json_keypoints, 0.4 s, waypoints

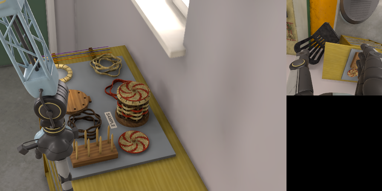R 459 -378 262, 0 0 -100, 0 100 0, 152, tips 0 -92 176, 30 90 178, 0 90 178, -30 90 178. Base. Camera 226 -1235 1315, 38 66 -65, 89 -45 7
{"arm": {"points": [458.8, -378.3, 382.3, 459.3, -464.4, 262.3, 459.3, -292.1, 262.3], "thumb": [0.0, -92.3, 176.1], "index": [30.3, 90.1, 178.2], "middle": [0.0, 90.1, 178.2], "ring": [-30.3, 90.1, 178.2]}, "base": [0.0, 0.0, 0.000]}

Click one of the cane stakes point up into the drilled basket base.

{"arm": {"points": [463.2, -378.1, 380.7, 463.2, -464.2, 260.7, 463.2, -291.9, 260.7]}, "base": [81.0, 0.0, 0.000]}
